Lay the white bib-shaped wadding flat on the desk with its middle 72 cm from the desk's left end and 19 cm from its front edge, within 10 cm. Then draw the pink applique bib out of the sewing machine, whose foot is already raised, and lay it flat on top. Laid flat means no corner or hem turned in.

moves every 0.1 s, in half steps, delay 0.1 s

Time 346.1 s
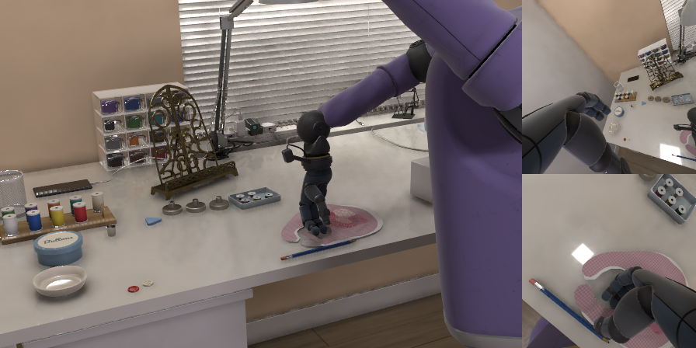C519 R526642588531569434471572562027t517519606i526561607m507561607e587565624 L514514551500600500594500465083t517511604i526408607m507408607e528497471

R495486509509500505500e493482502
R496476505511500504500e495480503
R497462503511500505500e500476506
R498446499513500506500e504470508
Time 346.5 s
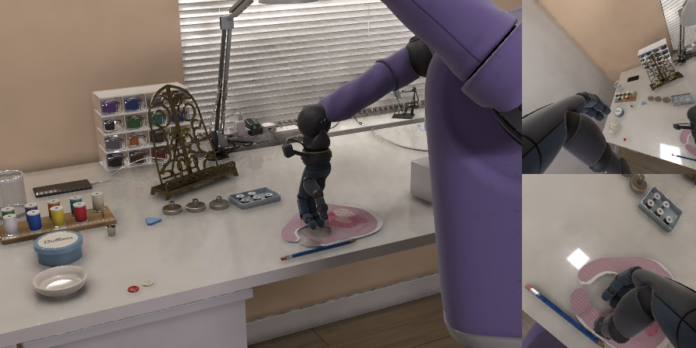C519 R525638590528575440468566568027t517519606i526561607m507561607e587560626 L514514551500600500594500465083t517511604i526408607m507408607e528497471

R493436487517500507500
R483434467520500508500
R474436450522500509500
R469432440522500511500
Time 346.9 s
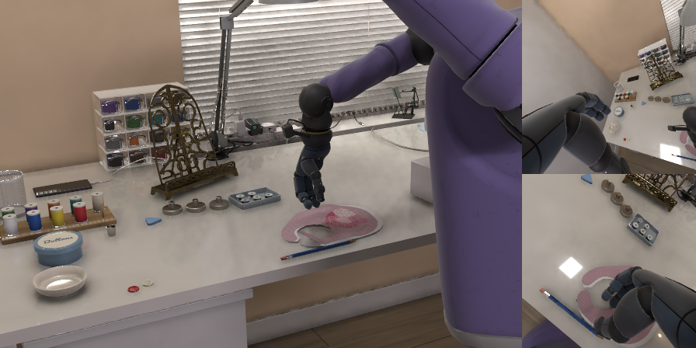C519 R521625585523584451465554576027t517519606i526561607m507561607e584553625 L514514551500600500594500465083t517511604i526408607m507408607e528497471

R469432440522500511500
R473440445520498508500
R480452456517498507500e458470466
R487468469511500505500
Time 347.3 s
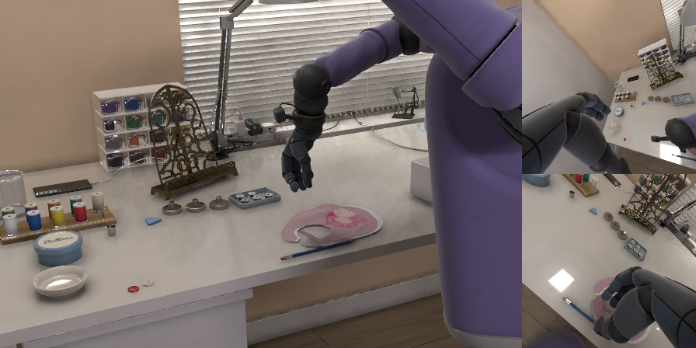C519 R515613574517592464461540583027t517519606i526561607m507561607e575546618 L514514551500600500594500465083t517511604i526408607m507408607e528497471

R493480481507500504500
hold
hold
hold
